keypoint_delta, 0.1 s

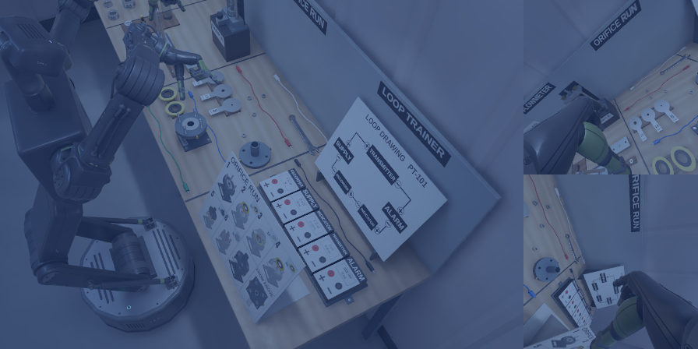R -189 910 938, 38 72 -57, 86 -5 51, 72, tips 15 -12 123, 16 106 124, 6 44 75, -10 40 66, -21 39 60. L -332 903 1301, 0 100 0, -90 0 -44, 72, tips 15 12 123, 15 -106 124, 7 -44 75, -10 -40 67, -21 -39 59. Base. Camera 1294, 0 82 57, 100 1 0

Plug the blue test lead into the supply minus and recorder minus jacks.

R502508498513499507489501492t500512501i500489501m500500500r500500500l500500500 L502505497511501510486501498t500488501i500511501m500500500r500500500l500500500 B500500500
